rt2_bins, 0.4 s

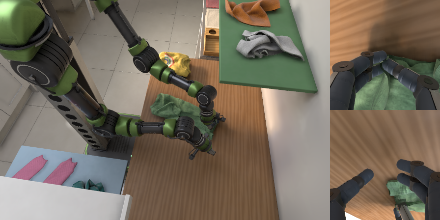R 617 -223 858, 21 18 -96, -88 47 -11, 34, tips 0 -26 145, 12 26 146, -12 25 146. L 676 -56 831, 46 23 -86, -26 -89 -38, 0, tips 0 5 142, 12 -6 145, -12 -8 146. Base. Camera 478 -573 1766, -7 51 -86, 99 14 0

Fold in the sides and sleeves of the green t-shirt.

0 128 128 128 128 128 128 185 128 128 128 128 128 128 128 128 128 126 124 129 107 134 128 217 128 139 131 128 118 130 128 118 130 128 128 128
